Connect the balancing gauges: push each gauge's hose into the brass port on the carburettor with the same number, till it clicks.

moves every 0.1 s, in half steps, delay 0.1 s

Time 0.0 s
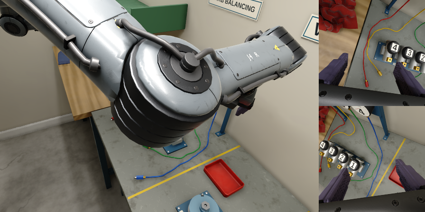C538 R557600381501586551591521463094e503530295 L469611466544589512557482420094e357566466

hold
B500504500
B500516500
B500531501
B500543501
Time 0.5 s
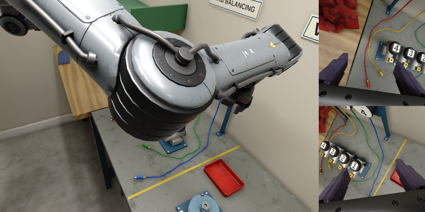C538 R554600387501586551591521463094e500530302 L465611472544589512557482420094e353566472

B500552501
B500557501
B500556501
B500551500
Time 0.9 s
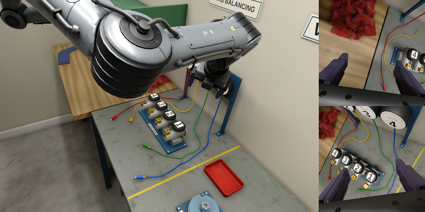C538 R542600409501586551591521464094e489530323 L453611494544589512557482420094e342566493

B500542500
B500529500
B500514501
hold
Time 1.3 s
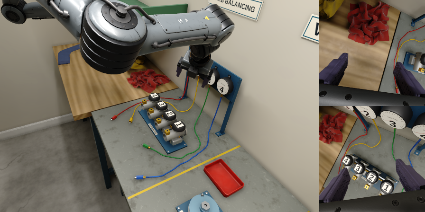C538 R535600422501586551591521464094e482530336 L446611506544589512557482420094e335566506

hold
hold
hold
hold
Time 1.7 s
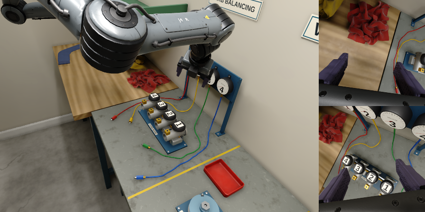C538 R536600421501586551591521464094e482530335 L447611505544589512558482420094e335566505

R498502500500500500460
R492506501498498500460
R480514505494498499460
R465528509490496499500
R447540509488494500460
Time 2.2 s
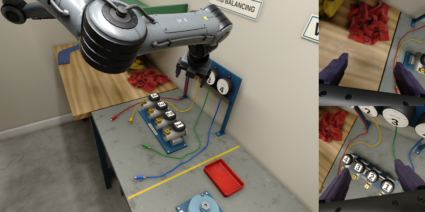C538 R533602422501587549591519464075e482531336 L447611506544589512558482420094e335566505

R433548511484492500466
R421554512480492499500
R417556515480492499500
R413556513480490499500
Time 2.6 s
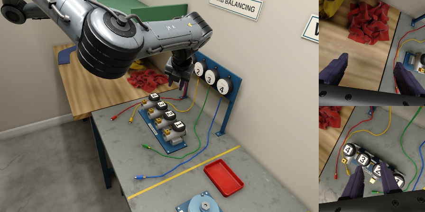C538 R517613425499593536593514467034e480536338 L447611506544589512558482420094e335566505

R415556513478490499500
R417556515478490499500
R417556515480490499500
R419560515480492499500
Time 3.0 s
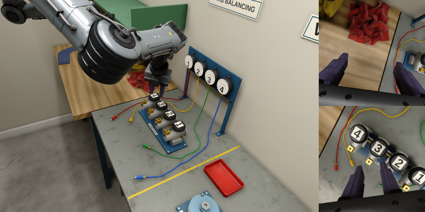C538 R498626428497598521596508473034e478543346 L447611506544589512558482420094e335566505

R423564516478492499500
R430566517478490499500
R438572518480490499500
R448576519482492498500
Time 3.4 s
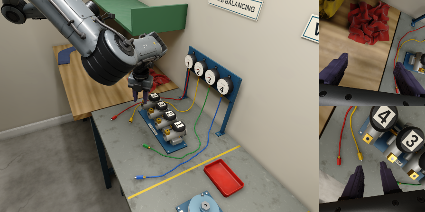C538 R481641431497600504598503479034e474552360 L447611506544589512558482420094e335566505

R460572517484492498500
R474560516488494500500
R485542512492498499500
R493526507496498499500
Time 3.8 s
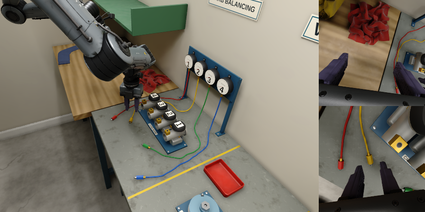C538 R474655435498600492599501484034e470556372 L447611506544589512558482420094e335566505

R496514503
R500504500
hold
hold
